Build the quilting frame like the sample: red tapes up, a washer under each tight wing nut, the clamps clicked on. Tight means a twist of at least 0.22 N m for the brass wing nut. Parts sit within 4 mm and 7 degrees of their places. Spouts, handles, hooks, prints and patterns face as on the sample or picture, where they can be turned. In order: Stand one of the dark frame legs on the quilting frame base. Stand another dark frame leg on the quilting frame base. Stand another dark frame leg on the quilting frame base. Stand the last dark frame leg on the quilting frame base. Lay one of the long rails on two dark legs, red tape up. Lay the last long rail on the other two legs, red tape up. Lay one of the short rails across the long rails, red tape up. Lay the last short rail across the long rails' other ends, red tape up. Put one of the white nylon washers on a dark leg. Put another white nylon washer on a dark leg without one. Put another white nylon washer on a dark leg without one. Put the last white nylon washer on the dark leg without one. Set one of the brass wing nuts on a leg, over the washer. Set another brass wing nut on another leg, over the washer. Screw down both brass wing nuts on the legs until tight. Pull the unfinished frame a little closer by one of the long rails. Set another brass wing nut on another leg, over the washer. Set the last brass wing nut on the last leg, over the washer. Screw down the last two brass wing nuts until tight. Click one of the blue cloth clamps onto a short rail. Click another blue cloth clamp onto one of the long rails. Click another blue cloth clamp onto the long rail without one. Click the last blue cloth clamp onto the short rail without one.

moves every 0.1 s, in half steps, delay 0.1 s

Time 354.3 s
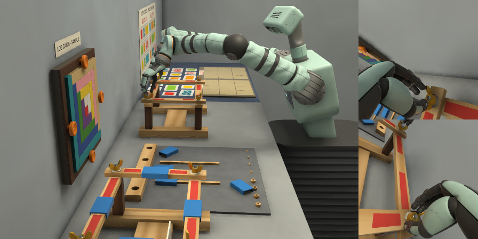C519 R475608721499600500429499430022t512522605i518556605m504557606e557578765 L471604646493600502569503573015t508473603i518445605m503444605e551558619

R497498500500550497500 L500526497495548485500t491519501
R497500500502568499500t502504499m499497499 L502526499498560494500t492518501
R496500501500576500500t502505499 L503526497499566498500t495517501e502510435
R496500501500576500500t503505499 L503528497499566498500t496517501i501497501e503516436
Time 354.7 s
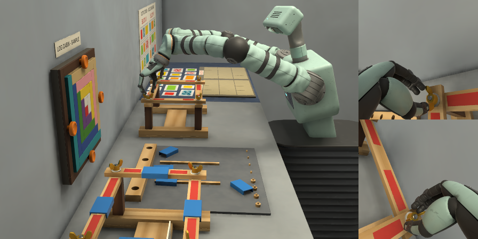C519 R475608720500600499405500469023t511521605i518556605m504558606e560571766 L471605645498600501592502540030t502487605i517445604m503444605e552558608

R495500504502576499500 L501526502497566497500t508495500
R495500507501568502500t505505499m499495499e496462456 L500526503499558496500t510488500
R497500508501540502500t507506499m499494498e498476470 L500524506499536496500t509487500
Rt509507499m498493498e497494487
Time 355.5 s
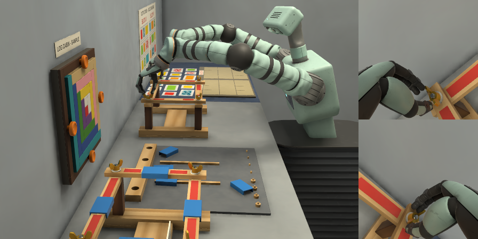C519 R474608719499600500401499513025t508520604i518556605m505559606e560564759 L470604644497600501600503503021t512478605i517446605m503444605e553562598

Rt513510498m498491497 L502526511498544494500i503494502
R498500510t511511498 L501528510498560494500
Rt504508498m498490496 L501528510496566495500
Rt496499500m499491496 L504526510497554497500
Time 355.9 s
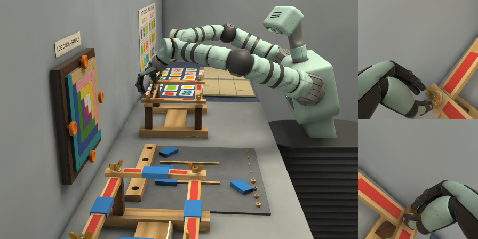C519 R474608719499600500401499514015t522529603i518556605m503557606e560564759 L470605644498600501594503465020t512478605i517446605m503444605e552568593

Rt492494501 Li503493502
Rt492493501 Li503492502
Rt495495501 L506526510496504495500
Rt494495501 Li504491502
Li504490502
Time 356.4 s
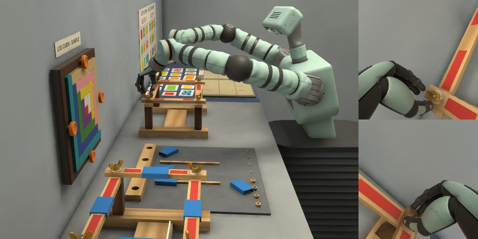C519 R474608719499600500401499514018t517525604i518556605m503556605e560564759 L470605644497600502590503456020t512478605i517446605m503444605e552569592

Rt493495501
R505498512501494502500t492495501 L506524510497496497500i504490502
R506498513504480507500t492494501 L506524510498482501500i504490502
R506500513503470513500t491494501 L506524510500474506500i504489502e506488500
R506500513505466515500t490493500 L508524509499470508500
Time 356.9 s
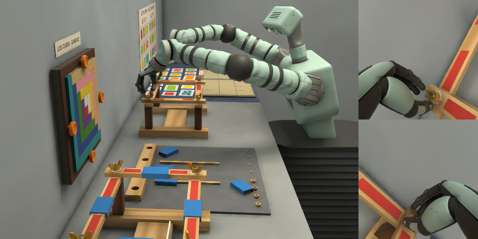C519 R474608719495600501400495504017t517524605i518556605m502552604e561565763 L470605645495600502594506465021t512478605i519445605m503444605e553566591

R505502512505466515500t488493500m500498499 L507524508501470507500i502489502
R503504513505466515500m501500500 L502522506500470506500
R502492514505464512500t485491500m501504502 L500512506500468503500i501491502
R502476514507464508500t484489500m501506503 L498492504501466502500
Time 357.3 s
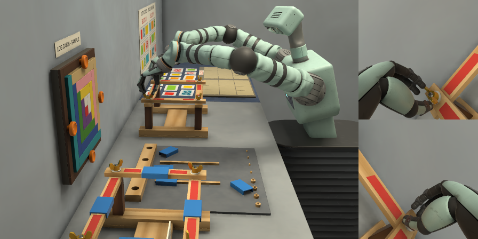C519 R475607719484599501403484479013t519527604i518556605m503550603e564568770 L471605645486599502598514489022t512478605i520443605m503444605e555562592

R500470516508462506500t483489500m500506502 L500484503504454502500
R505480512508460506500t484493499 L505484503510432505500i498500501
R509494508507464505500t487497498 L511490504514420509500i497507499
R508506503505472503500t492498499 L511494504516416512500i498509499e493478577
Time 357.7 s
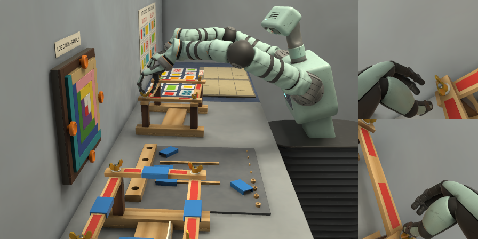C519 R475604721479598501414482453025t506518604i518556605m503556605e565570774 L471603646483598502593516533025t512478605i520436607m503444605e555556602

R506516500504482502500t500501500 L507502502515430511500i499507498
R502524499t509505501 L503510500508458506500
R500520497500504497500t511506501 L502514499503480503500
R500510494498514489500t512508501 L503514497
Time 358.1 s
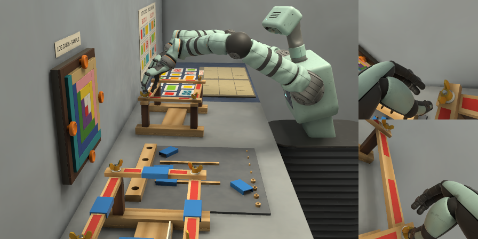C519 R475608722479598501419483444028t503516604i518556605m503556605e564573775 L471604646475597502570517570021t512478605i518444605m503444605e554554611

R499500493496518483500t510510500 L503510497
R499498490497520481500t511511499 L502508496
R499498490497522481500t512512499 L502508496
R498498489497522481500t513513498 L502508496
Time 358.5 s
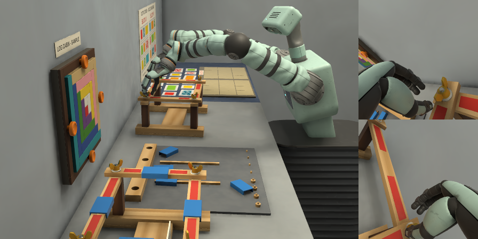C519 R475608722491600502410493456027t506516605i518556605m503556605e562571770 L471607647475597501568517571021t512478605i518444605m503444605e554555611

R498496491497524487500t512513498 L502506496501502492500
R500496497498530494500t504507498 L499502498500504479500
R503498500499532498500t497497501e497480481 L497498500498504470500
R503496500500532500500t494494501 L497496500497504469500
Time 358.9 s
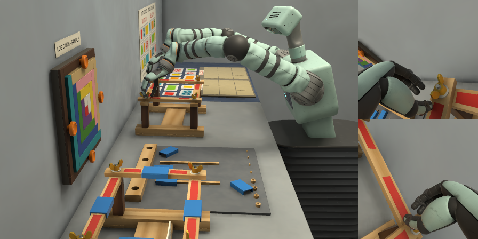C519 R474608720500600500403500475014t519530603i518556605m503556605e561567765 L471608646485599501571510570021t512478605i518444605m503444605e552558614

R502496499500540500500t494493501 L500498500497518476500
R500498497500552500500 L502498499499544490500
R502498496501546502500 L502498496500558500500
R503496497501524502500 L502496496501562502500
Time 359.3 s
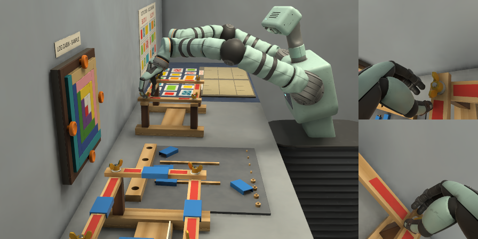C519 R474608721500600499400500509021t513523604i518556605m503556605e561563760 L471608646500600500586500552021t512478605i518444605m503444605e551560609

L502496499500564500500
L501498502500564500500
L501500502500562500500
L502498499500562500500e498530467
